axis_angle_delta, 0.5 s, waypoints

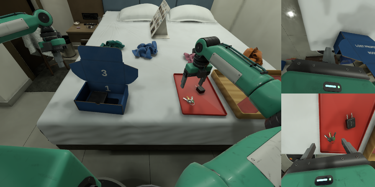R 623 -477 812, 0 1 -100, 26 -97 -1, 92. L 649 203 875, -34 -19 -92, 2 -98 19, 0. Base. Camera 99 -236 1262, 70 3 -72, 6 -100 2

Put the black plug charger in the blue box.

right position: 4.3 -12.0 -2.2; rotation: -0.03 -0.05 1.00 7.7; gripper: 8.7
left position: 0.0 0.0 0.0; rotation: 0.24 0.96 -0.16 0.1
base: 0.0 0.0 0.0
